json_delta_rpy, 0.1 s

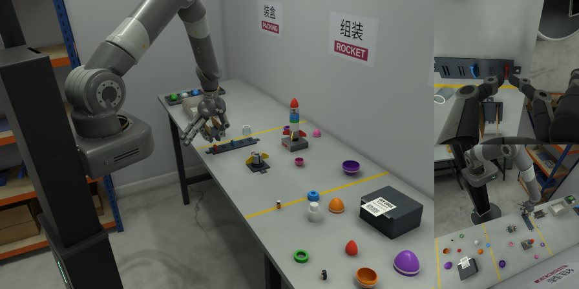R 557 213 65, -3 1 -100, -95 31 4, 9, tips 0 -17 176, 30 125 157, 0 15 178, -30 125 157. Camera -237 -929 742, 51 73 -46, 78 -61 -10

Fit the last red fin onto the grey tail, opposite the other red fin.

{"arm": {"position": {"x": -0.4, "y": 0.3, "z": -7.5}, "grip": 0.05}}
